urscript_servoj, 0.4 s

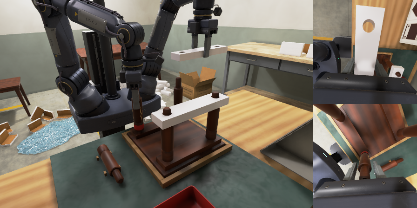R joints -39 25 -12 96 -14 70 -29, 413 -58 180, 0 0 -100, 89 -46 0, 48. L joints -3 9 13 82 -22 95 -75, 415 234 311, 0 0 -100, 100 -1 0, 54. Torso joints 523. Base. Camera 953 -308 458, -77 47 -44, 54 84 -3
servoj([-0.6836, 0.4317, -0.2029, 1.6816, -0.2368, 1.2138, -0.5001]) # right
rq_move(144) # right
servoj([-0.0565, 0.1561, 0.2223, 1.4261, -0.3767, 1.6551, -1.3169]) # left
rq_move(131) # left
set_torso([0.523])
set_base([0.000, 0.000, 0.0000])

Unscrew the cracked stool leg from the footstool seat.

servoj([-0.8058, 0.4484, -0.3689, 1.6807, -0.1653, 1.2022, 0.3375]) # right
rq_move(140) # left
set_base([0.000, 0.000, -0.0001])
